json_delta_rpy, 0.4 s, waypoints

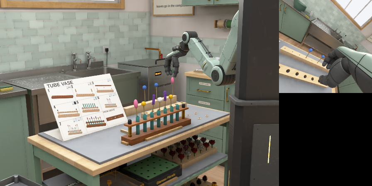R 633 289 259, 8 3 -100, 85 51 9, 35, tips 19 29 149, 31 83 150, 8 83 150, -13 48 80. Base. Camera -1382 484 592, 98 0 -22, 0 -100 -1

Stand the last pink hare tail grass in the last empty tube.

{"arm": {"position": {"x": 144.9, "y": -14.9, "z": 1.7}, "rotation": {"roll": 2.5, "pitch": -3.6, "yaw": -9.5}, "thumb": {"thumb_x": 0.1, "thumb_y": -0.1, "thumb_z": 0.0}, "index": {"index_x": 0.0, "index_y": 0.1, "index_z": 0.0}, "ring": {"ring_x": 0.0, "ring_y": 0.0, "ring_z": 0.1}}, "base": {"forward": -0.1, "left": 0.0, "turn_left": 0.0}}
